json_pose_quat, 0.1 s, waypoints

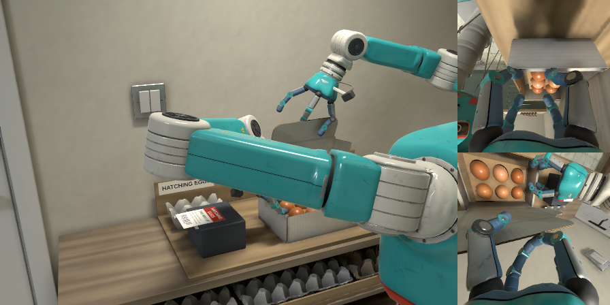R 486 67 1137, 20 48 -86, 65 59 48, 105, tips 0 -53 123, 4 0 115, 0 65 123, -4 0 116. L 422 165 968, -6 -53 -85, 78 50 -37, 51, tips 0 32 123, 32 0 123, 0 -33 123, -33 0 123. Camera -304 722 1387, 83 -46 -31, -49 -87 -3
{"right": {"position": [0.486, 0.067, 1.137], "rotation": [0.001, 0.366, 0.891, 0.268], "gripper": 0.105, "thumb": [0.000, -0.053, 0.123], "index": [0.004, 0.000, 0.115], "middle": [0.000, 0.065, 0.123], "ring": [-0.004, 0.000, 0.116]}, "left": {"position": [0.422, 0.165, 0.968], "rotation": [0.093, 0.426, 0.862, -0.259], "gripper": 0.051, "thumb": [0.000, 0.032, 0.123], "index": [0.032, 0.000, 0.123], "middle": [0.000, -0.033, 0.123], "ring": [-0.033, 0.000, 0.123]}}

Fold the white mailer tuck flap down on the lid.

{"right": {"position": [0.483, 0.067, 1.126], "rotation": [0.004, 0.378, 0.886, 0.268], "gripper": 0.104, "thumb": [0.000, -0.054, 0.123], "index": [-0.009, 0.000, 0.106], "middle": [0.000, 0.064, 0.123], "ring": [0.008, 0.000, 0.107]}, "left": {"position": [0.422, 0.165, 0.966], "rotation": [0.089, 0.427, 0.863, -0.256], "gripper": 0.055, "thumb": [0.000, 0.036, 0.124], "index": [0.035, 0.000, 0.124], "middle": [0.000, -0.032, 0.123], "ring": [-0.032, 0.000, 0.123]}}
